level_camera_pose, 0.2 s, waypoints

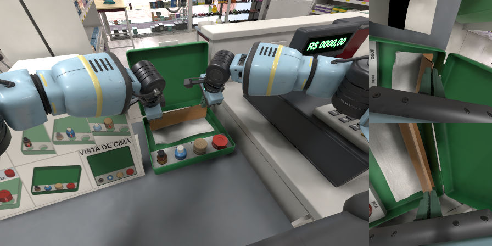R 79 399 510, -13 92 37, -30 -39 87, 2. L -119 397 434, -13 92 37, -30 -39 87, 2. Base. Head -15 45. Camera 1300, 0 71 71, 100 0 0
R520600378487592537470461587002 L470599359487592537470461587002 B500500500 E500500

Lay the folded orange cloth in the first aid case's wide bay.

R523612367493597523468476592001 L473612348492597522468476592000 B500499500
